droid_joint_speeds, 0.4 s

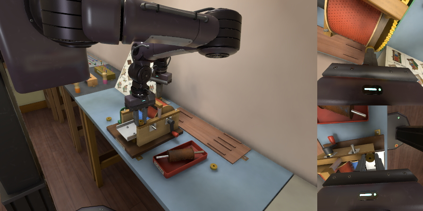R joints 84 26 -111 119 -71 -17 96, 316 -68 1001, 0 1 -100, -100 8 0, 25. L joints 85 16 -104 76 -73 -2 170, 516 62 1013, 0 0 -100, -34 94 0, 0. Torso joints 914. Base. Camera -41 -611 1444, 55 67 -49, 78 -62 4

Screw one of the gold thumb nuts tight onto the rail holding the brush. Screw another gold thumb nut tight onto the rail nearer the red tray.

[-0.01, -0.01, 0.01, -0.03, -0.01, 0.02, 0.50, 0.67, -0.06, -0.02, 0.04, -0.09, -0.01, -0.03, -0.07, 1.00, -0.003, 0.000, 0.000, 0.000]
